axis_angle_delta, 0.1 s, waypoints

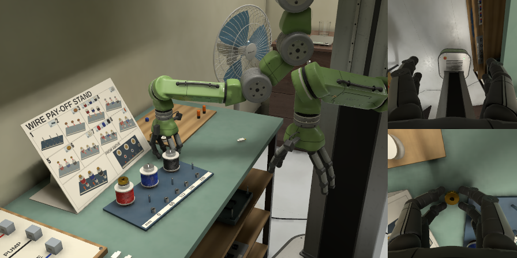R 348 -504 15, 0 0 -100, -12 99 0, 24, tips 19 -20 146, 18 20 147, -18 20 146, -18 -20 147. L 388 35 171, 0 0 -100, 0 -100 0, 126, tips 18 74 147, 18 -74 147, -18 -74 147, -18 74 147. Base. Camera 1205 430 748, -65 -61 -45, -67 74 -3

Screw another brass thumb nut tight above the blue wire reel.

right position: 0.0 0.0 0.0; rotation: -0.28 0.96 -0.05 0.1; gripper: 1.9; thumb: 0.0 0.3 0.0; index: 0.0 -0.4 0.0; middle: 0.0 -0.3 0.0; ring: 0.0 0.4 0.0
left position: 0.1 0.0 0.0; rotation: -0.75 -0.66 -0.12 0.1
base: 0.0 0.0 0.0
